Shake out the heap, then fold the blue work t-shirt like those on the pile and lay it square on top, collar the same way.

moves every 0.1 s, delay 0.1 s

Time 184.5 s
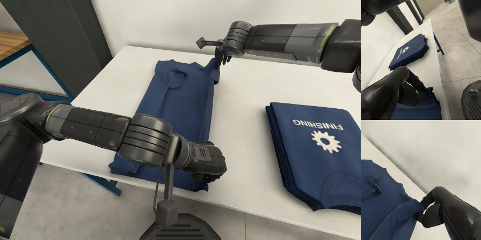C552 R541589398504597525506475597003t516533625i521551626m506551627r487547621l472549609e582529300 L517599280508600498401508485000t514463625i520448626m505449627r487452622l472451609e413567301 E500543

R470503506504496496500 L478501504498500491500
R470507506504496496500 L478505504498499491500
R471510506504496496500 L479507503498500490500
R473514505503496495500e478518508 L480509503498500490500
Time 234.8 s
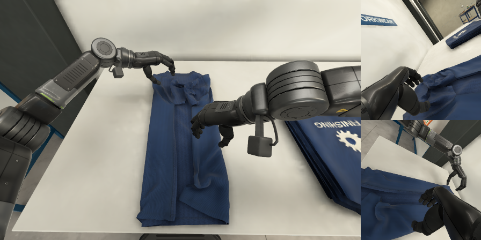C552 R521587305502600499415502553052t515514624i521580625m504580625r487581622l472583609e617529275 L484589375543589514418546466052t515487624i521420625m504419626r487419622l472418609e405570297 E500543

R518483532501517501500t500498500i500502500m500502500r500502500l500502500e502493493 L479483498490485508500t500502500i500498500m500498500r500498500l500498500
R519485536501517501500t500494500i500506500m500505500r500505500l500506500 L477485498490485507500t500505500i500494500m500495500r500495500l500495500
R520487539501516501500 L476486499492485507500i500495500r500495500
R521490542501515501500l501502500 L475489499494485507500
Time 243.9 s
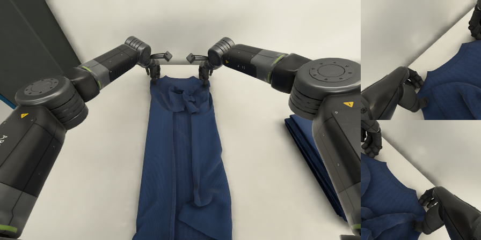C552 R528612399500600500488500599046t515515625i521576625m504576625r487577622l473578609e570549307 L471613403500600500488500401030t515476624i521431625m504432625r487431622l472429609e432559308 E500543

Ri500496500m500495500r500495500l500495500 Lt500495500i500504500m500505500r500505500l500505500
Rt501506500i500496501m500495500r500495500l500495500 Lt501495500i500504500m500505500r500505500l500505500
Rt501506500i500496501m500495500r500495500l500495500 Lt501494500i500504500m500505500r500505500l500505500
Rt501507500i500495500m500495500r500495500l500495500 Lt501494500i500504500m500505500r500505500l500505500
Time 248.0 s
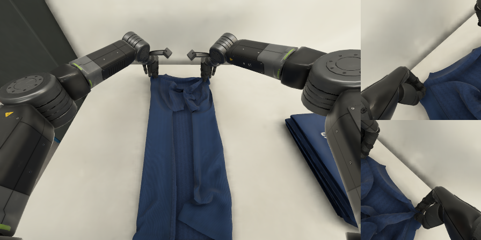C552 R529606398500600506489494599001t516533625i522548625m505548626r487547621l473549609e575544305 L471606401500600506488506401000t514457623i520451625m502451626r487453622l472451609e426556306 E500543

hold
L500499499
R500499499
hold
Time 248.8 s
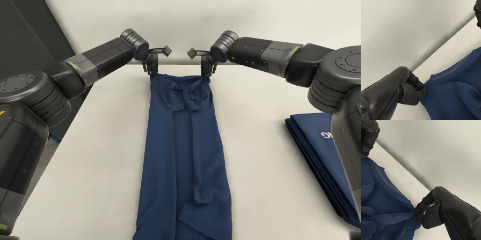C552 R529604397499600508488492599001t516533625i522548625m505548626r487547621l473549609e576543305 L471604401500600508488508401000t514457623i520451625m502451626r487453622l472451609e425555306 E500543

R500481488503500500500 L500479487504501499500
R501476485504500501500 L500474484504501499500
R501473482505499501500 L500469481505501499500e480485494
R502470481505499501500 L500467479505501499500
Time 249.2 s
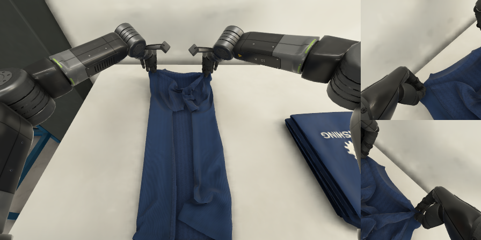C552 R529596393498599513488487598001t516533624i522548625m505548626r487547621l473549609e581538302 L471595396502599512487513402000t514457623i520451625m502451626r487453622l472451609e418552304 E500543

R502469480505499501500 L500466478505501499500
R501470478505499501500 L500468478504501499500
R501471477505499501500 L500468477504500499500
R501472475504499501500 L500469476504500500500
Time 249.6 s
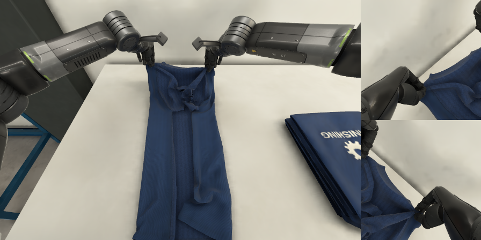C552 R529585386497598520486480597001t516533624i522548625m505548626r487547621l473549609e590531297 L471583388503598519486520403000t514457623i520451625m502451626r487453622l472451609e409546301 E500543

R501473474504499501500 L500470474504501500500e483486489
R501474473504499501500 L500470473505501499500
R501474473504500500500e515486485 L500471472504501499500
R501474473504500500500e513485485 L500470473504501499500
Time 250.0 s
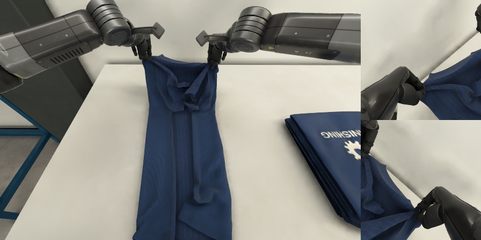C552 R530574376495596526486474595001t516533624i522548625m505548626r487547621l473549609e597525292 L471571379504597526486526405000t514457623i520451625m502451626r487453622l472451609e402541297 E500543

R500475473504499501500 L500471474504501500500
R501477474504499501500 L500473474504500500500
R500479477 L501476477503500500500
R500482481502500500500 L501479481503500499500
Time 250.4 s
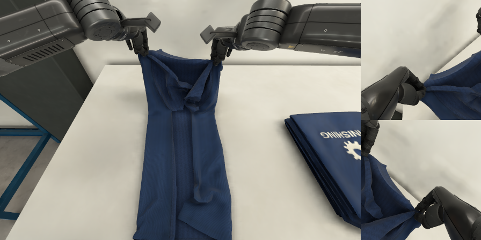C552 R530565367494595532485468594000t516533624i522548625m505548626r487547621l473549609e603521286 L471561369505595531485532406000t514457623i520451625m502451626r487453622l472451609e397537293 E500543

R500486485502500500500 L500484485
R501490490 L500489490501501500500
R500493494 L500493494
L500496497
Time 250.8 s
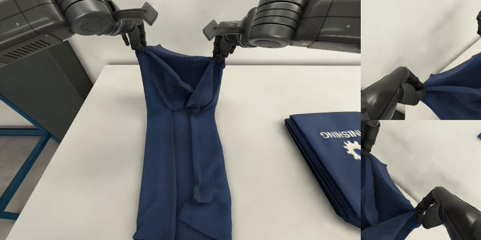C552 R530561362494594534485466593000t516533624i522548625m505548626r487547621l473549609e605519283 L471555365506594533485534407000t514457623i520451625m502451626r487453622l472451609e395535291 E500543

R500498498
hold
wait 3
R500499499501500500500
B499500500
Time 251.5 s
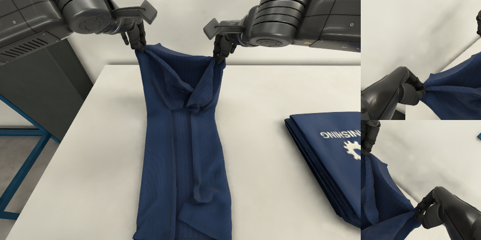C552 R530560362494594534485466593000t516533624i522548625m505548626r487547621l473549609e605518282 L471555364506594533485534407000t514457623i520451625m502451626r487453622l472451609e395535291 E500543

B493500500
L500499498 B482500500
B470500500
B458500500
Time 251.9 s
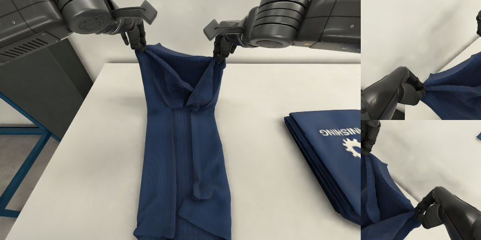C552 R530561361494594534485466593000t516533624i522548625m505548626r487547621l473549609e605518282 L471556363506594533485533407000t514457623i520451625m502451626r487453622l472451609e395534290 E500543

B449499499
B441499499
B436499500
B433500500
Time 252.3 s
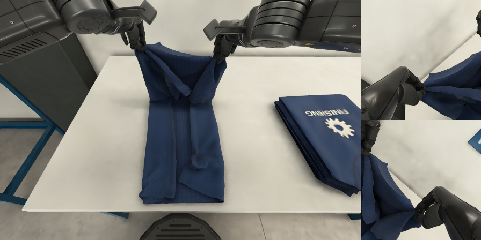C552 R530560361494594534485465593000t516533624i522548625m505548626r487547621l473549609e606518285 L471555364506594533485534407000t514457623i520451625m502451626r487453622l472451609e394535293 E500543

B432499500
B434499499
B438499500
B444500499
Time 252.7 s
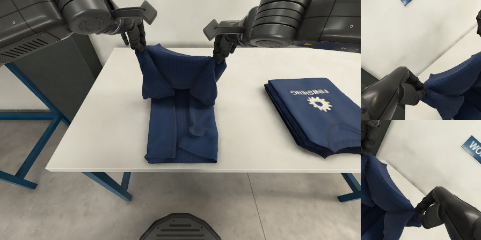C552 R530560362494594534485465593000t516533624i522548625m505548626r487547621l473549609e605518286 L471555364506594533485534407000t514457623i520451625m502451626r487453622l472451609e395535294 E500543

B453500500
B463500500
B474500500
B487500499
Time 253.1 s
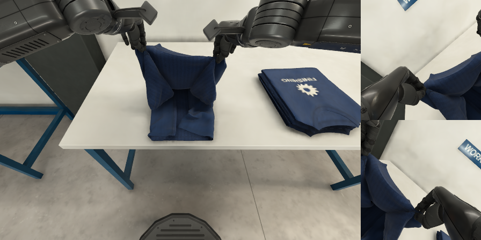C551 R530560362494594535485465592000t516533624i522548625m505548626r487547621l473549609e605519284 L471555365506594534485534407000t514457623i520451625m502451626r487453622l472451609e395535292 E500543

hold
hold
hold
hold
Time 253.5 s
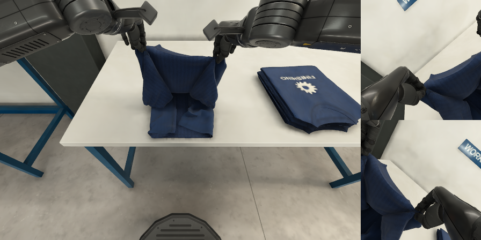C552 R530561362494594534485465593000t516533624i522548625m505548626r487547621l473549609e605518282 L471555364506594533485533407000t514457623i520451625m502451626r487453622l472451609e395535290 E500543

hold
hold
hold
hold
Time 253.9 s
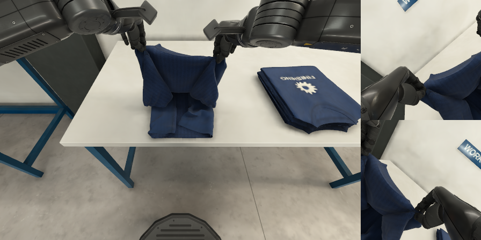C552 R530560362494594534485465593000t516533624i522548625m505548626r487547621l473549609e605518282 L471555364506594533485534407000t514457623i520451625m502451626r487453622l472451609e395535291 E500543

R500499499 L500499499
hold
hold
hold
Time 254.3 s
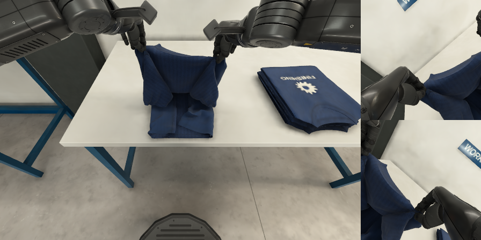C552 R530560361494594534485465593000t516533624i522548625m505548626r487547621l473549609e605518282 L471555364506594533485534407000t514457623i520451625m502451626r487453622l472451609e395535291 E500543

hold
hold
hold
hold
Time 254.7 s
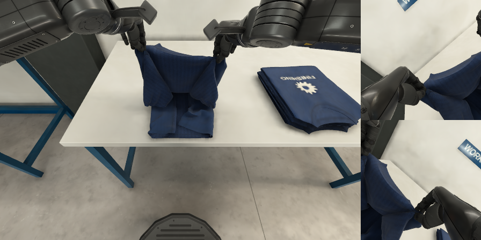C552 R530560362494594534485465593000t516533624i522548625m505548626r487547621l473549609e605518282 L471555364506594533485534407000t514457623i520451625m502451626r487453622l472451609e395535291 E500543

hold
hold
hold
hold
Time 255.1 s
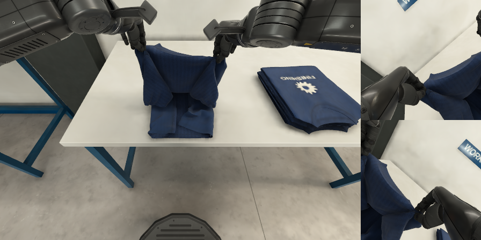C552 R530560361494594534485465593000t516533624i522548625m505548626r487547621l473549609e605518282 L471555364506594533485534407000t514457623i520451625m502451626r487453622l472451609e395535291 E500543

hold
hold
hold
hold
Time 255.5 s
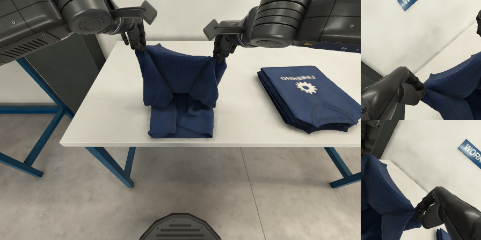C552 R530560361494594534485465593000t516533624i522548625m505548626r487547621l473549609e605518282 L471555364506594533485534407000t514457623i520451625m502451626r487453622l472451609e395535291 E500543

hold
hold
hold
hold
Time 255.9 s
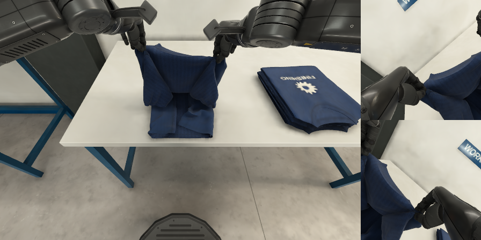C552 R530560361494594534485465593000t516533624i522548625m505548626r487547621l473549609e605518282 L471555364506594533485534407000t514457623i520451625m502451626r487453622l472451609e395535291 E500543

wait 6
R500499499 L500499499
R500500499
Re499498501 L500500499e500498499
Le500496498
Re498493500 L500499499e500493497
R500501499e498493500 Le500493497
